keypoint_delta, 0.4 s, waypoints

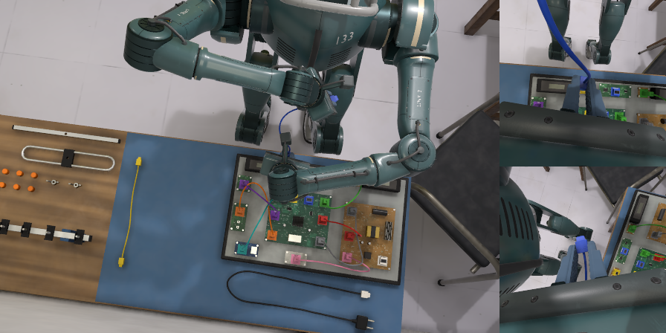R 196 1122 399, 46 87 19, 37 0 -93, 17. L 106 1249 292, 12 85 51, 96 2 -26, 11. Base. Camera 1420, 1 98 21, 100 -1 0

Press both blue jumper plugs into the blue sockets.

R574592531507499483495499514 L505512513542501458571504467 B500500500
